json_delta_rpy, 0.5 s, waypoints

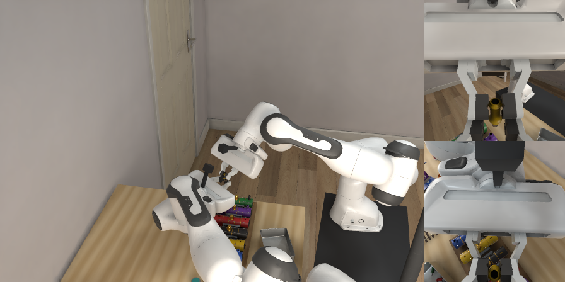R 499 35 293, 38 65 -66, 87 -50 0, 11. L 504 41 265, -53 -85 2, -85 53 -1, 20. Camera 169 1212 1248, 25 -79 -56, -96 -30 -2

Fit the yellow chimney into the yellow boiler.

{"right": {"position": {"x": -17.7, "y": -1.3, "z": -20.0}, "rotation": {"roll": 0.1, "pitch": -0.1, "yaw": 7.3}, "grip": 0.00}, "left": {"position": {"x": 16.1, "y": 32.1, "z": -3.0}}}
